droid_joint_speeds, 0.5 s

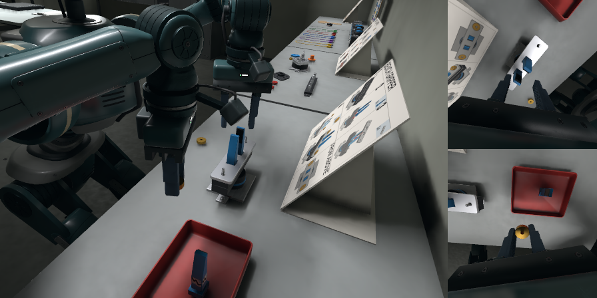R joints 123 67 -99 118 -69 103 -136, 362 -289 153, 0 0 -100, 14 -99 0, 26. L joints 119 -2 -98 74 -60 90 -4, 425 -83 166, 1 0 -100, -98 -22 -1, 46. Torso joints 260. Base. Camera 485 -604 428, -13 83 -54, 98 20 7

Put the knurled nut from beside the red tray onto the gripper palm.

[-0.18, -0.64, 0.05, -0.23, -0.01, -0.24, -0.10, 1.00, 0.58, 0.40, -0.08, 0.39, 0.50, 0.10, 1.78, 0.58, 0.002, 0.000, 0.000, 0.000]
